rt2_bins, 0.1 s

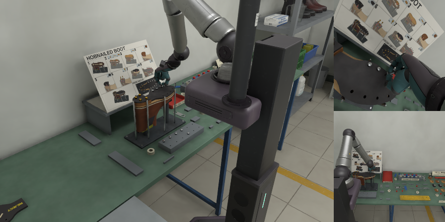R 536 -120 231, 4 0 -100, 100 0 4, 1, tips 18 34 106, 19 56 109, 6 44 68, -10 41 61, -21 40 55. Base. Camera -424 847 846, 60 -63 -49, -73 -69 0

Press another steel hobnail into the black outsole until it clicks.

0 128 128 127 128 128 128 254 128 128 128 128 128 128 128 128 128 128 128 128 128 128 128 128 128 128
